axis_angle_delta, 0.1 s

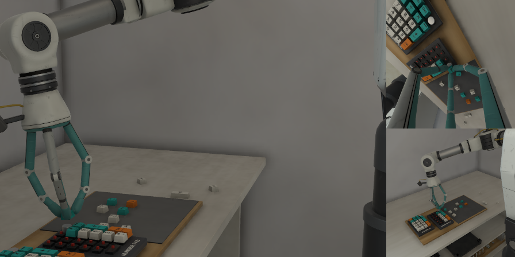R 541 -27 63, -18 -2 -98, 37 -93 -5, 15, tips 0 -13 200, 11 7 199, -12 8 200. Base. Camera 138 891 399, 20 -96 -20, -98 -20 1

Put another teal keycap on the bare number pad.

position: 0.0 2.9 -0.3; rotation: -0.01 0.78 0.63 3.3; gripper: 0.0; thumb: 0.0 0.5 -0.2; index: -0.4 -0.1 -0.1; middle: 0.5 -0.6 -0.2
base: 0.0 0.0 0.0
